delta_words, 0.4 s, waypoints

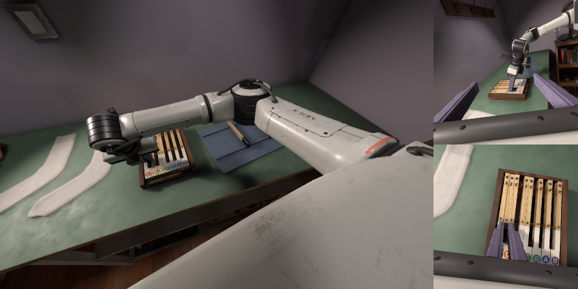R -254 438 303, -16 91 39, 93 0 37, 10. L -458 237 82, 71 12 70, 68 13 -72, 128. Base. Head -27 50. Camera 498, 0 77 64, 100 0 0

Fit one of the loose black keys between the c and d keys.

R right 0 open 15 B500500500 E500500
